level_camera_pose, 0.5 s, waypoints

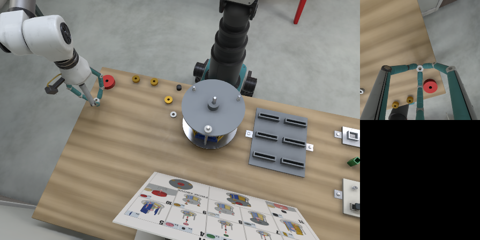R -300 694 391, 0 100 0, -43 1 90, 17, tips 0 -15 199, 13 7 199, -12 7 199. Camera 738, -3 91 41, 100 3 0
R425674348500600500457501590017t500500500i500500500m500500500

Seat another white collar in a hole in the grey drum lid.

R466648345500600500457500590002t500504499i494498498m506496498
